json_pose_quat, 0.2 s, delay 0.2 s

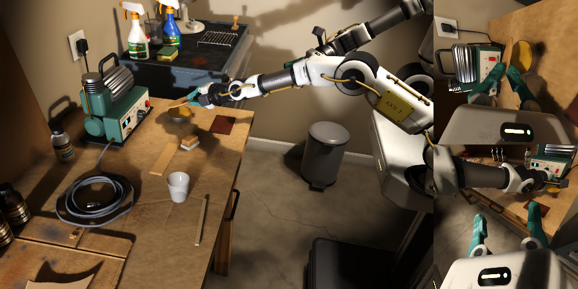R 428 -45 1105, 68 67 -29, 72 -69 10, 72. L 745 -17 983, 87 -25 -42, -40 12 -91, 2. Camera 449 905 1500, 18 -79 -59, -97 -24 2
{"right": {"position": [0.428, -0.045, 1.105], "rotation": [0.196, -0.728, -0.341, -0.562], "gripper": 0.072}, "left": {"position": [0.745, -0.017, 0.983], "rotation": [0.325, -0.508, 0.672, -0.429], "gripper": 0.002}}

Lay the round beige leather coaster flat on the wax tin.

{"right": {"position": [0.427, -0.044, 1.105], "rotation": [0.196, -0.727, -0.342, -0.562]}, "left": {"position": [0.751, -0.017, 0.969], "rotation": [0.325, -0.508, 0.672, -0.430], "gripper": 0.000}}
